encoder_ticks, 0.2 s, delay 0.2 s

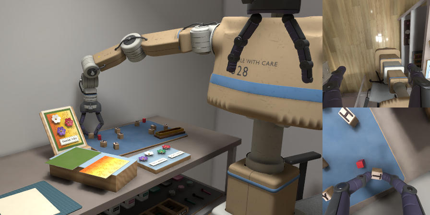R joints 77 70 -119 38 -57 28 102, 259 -710 38, 0 0 -100, 84 -55 0, 19, tips 0 -17 146, 0 18 146. L joints 142 -2 -146 58 -84 71 -144, 441 212 437, 0 0 -100, 0 -100 0, 126, tips 0 75 146, 0 -74 147. Torso joints 549. Base. Camera 975 509 511, -66 -71 -25, -73 68 2
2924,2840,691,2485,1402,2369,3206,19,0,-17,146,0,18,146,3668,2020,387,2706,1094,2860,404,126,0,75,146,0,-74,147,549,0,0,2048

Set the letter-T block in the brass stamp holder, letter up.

3018,2981,754,2694,1314,2217,3245,4,0,-8,143,0,5,141,3669,2021,390,2708,1092,2858,405,126,0,75,146,0,-74,147,549,0,0,2048
